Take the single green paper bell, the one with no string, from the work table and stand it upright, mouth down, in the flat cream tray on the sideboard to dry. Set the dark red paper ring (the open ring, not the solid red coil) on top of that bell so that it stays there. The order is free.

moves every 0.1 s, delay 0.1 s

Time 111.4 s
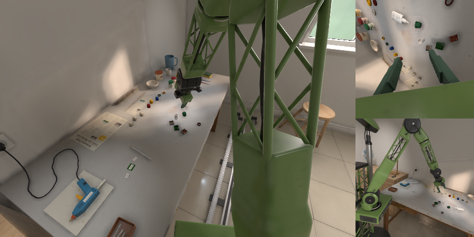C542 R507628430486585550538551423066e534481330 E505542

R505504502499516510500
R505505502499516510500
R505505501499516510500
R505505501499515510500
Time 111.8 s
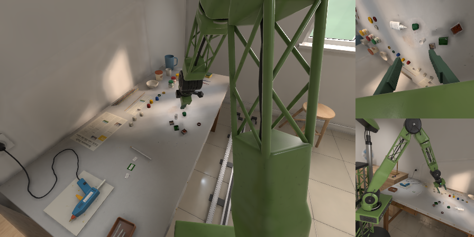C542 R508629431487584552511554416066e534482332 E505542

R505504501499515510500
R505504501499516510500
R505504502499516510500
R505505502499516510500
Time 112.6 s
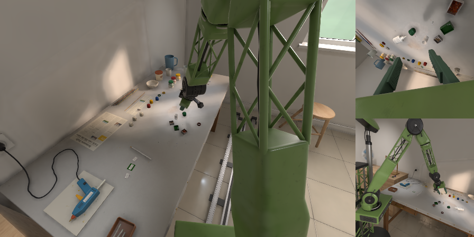C542 R513633432487581557457547423066e535484335 E505542

R506504502499515510500
R506504501500515511500
R506505502500516511500
R506504501499516510500
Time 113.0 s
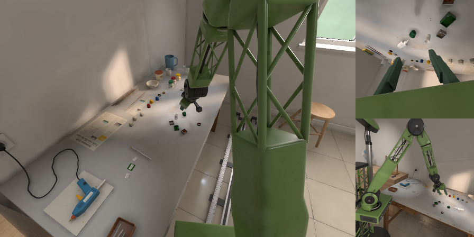C542 R515635432488580559433537435066e536485337 E505542

R505504501499515510500
R506505501500515511500
R506505501500515511500
R506505502499515511500
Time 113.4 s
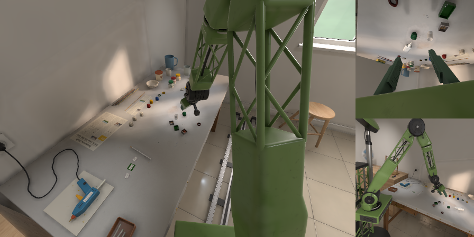C542 R518637433489579561413523455066e536486340 E505542

R507504502499515511500
R507505502500515511500
R506504501500515510500
R505504501500512508500
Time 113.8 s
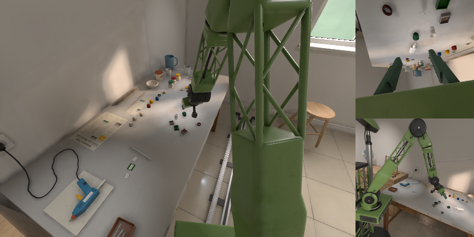C542 R521639434490577563403507476066e537487342 E505542

R504503500500509506500
R503502500500506504500
R501500500500503503500
hold
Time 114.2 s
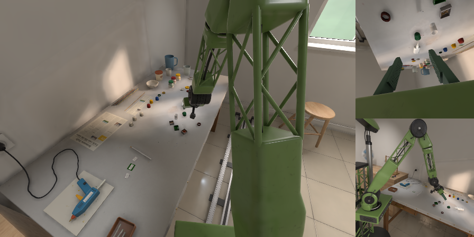C542 R522640434491577564401500486066e537488343 E505542

R500500500500501500500
R500500500500501500500
hold
hold
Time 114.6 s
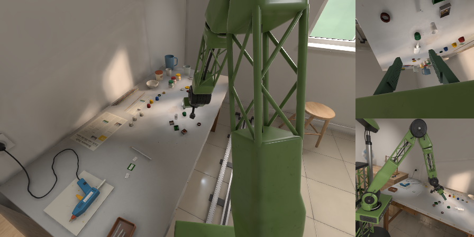C542 R522640434491577564401500487066e537488343 E505542

hold
R498509506500499500481
R495520512
R493532518499499500500
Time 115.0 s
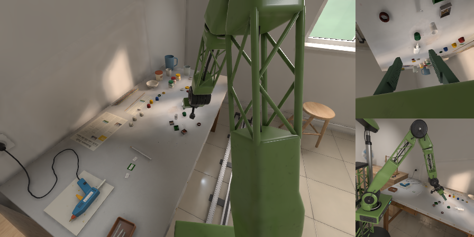C542 R521644436491577564401500486058e536491348 E505542

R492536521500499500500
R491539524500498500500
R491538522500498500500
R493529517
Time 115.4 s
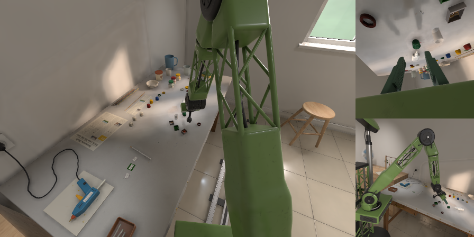C542 R518658444490577563401500484047e534500360 E505542

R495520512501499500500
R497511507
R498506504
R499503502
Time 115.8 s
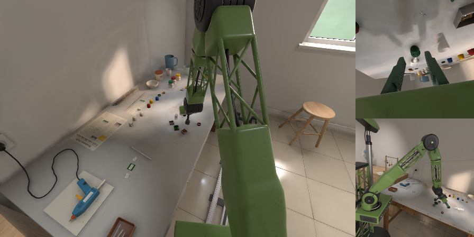C542 R516666449489577563402500483047e531509370 E505542

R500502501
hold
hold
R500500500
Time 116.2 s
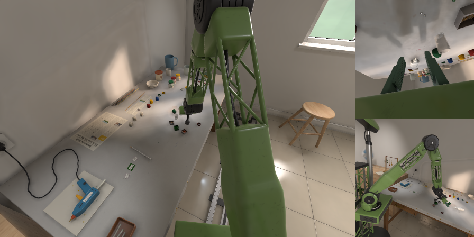C542 R516667450489577563402500483047e531509371 E505542

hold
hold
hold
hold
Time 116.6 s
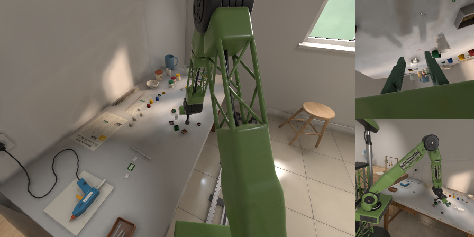C542 R516667450489577563402500483047e531510371 E505542

hold
R500488500
R499475500500499500500
R496467502501494501500
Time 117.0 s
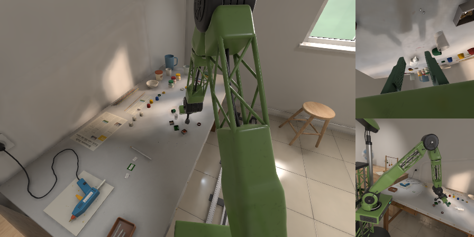C542 R516663450489576563402500482047e531508369 E505542

R493470505501489502513
R492477506501486502500
R491485506501485501500
R491492507501485501500
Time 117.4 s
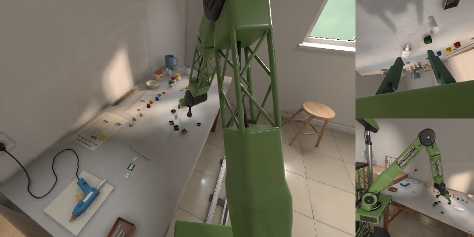C542 R513652452477575562406499467060e536501362 E505542

R492494507501485501500
R493496507500485501500
R494498506499485501500
R496498507499485500500
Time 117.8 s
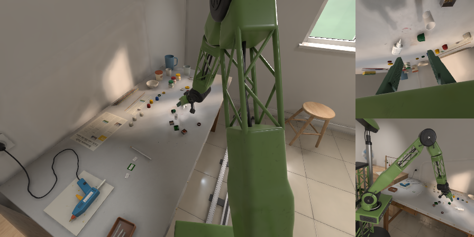C542 R510650455463575556415498447060e540501363 E505542

R497498507500484499500
R498498508500483499500
R498498508500482499500
R498498508500481498500
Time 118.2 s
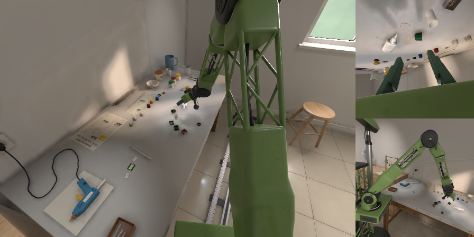C542 R509649458452575545430499428060e544504366 E505542

R498499508500481498500
R498499508500481499500
R497499508500481500500
R497498508500481500500
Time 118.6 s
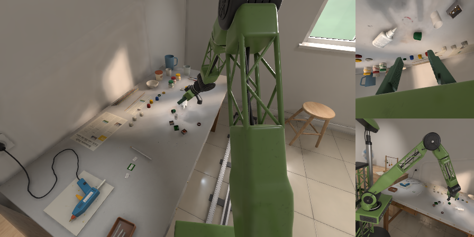C542 R508648461443577530453500412060e547507371 E505542

R498499508500481500500
R500499508500481500500
R501499507500481500500
R501499507500481499500
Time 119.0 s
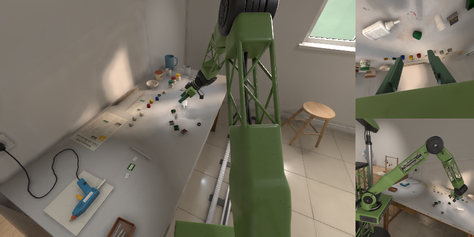C542 R507647465437577513480500402060e549513377 E505542

R501499507501481499500
R501500507500481500500
R501501508500481500500
R500500508500481500500
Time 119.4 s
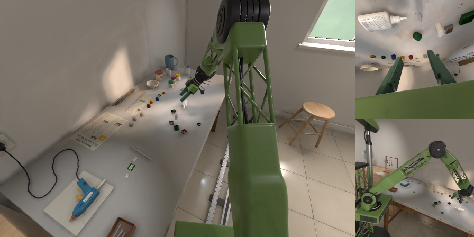C542 R508647468437578493512501401060e550522385 E505542

R500499507500482501500
R501500507500482501500
R501501507500481501500
R502501507500481501500
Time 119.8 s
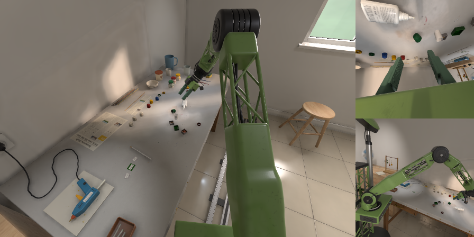C542 R508647471441577476539501408060e549531393 E505542

R504501508499482500500
R505500506499485500500
R504500505499489500500
R504500503499493500500
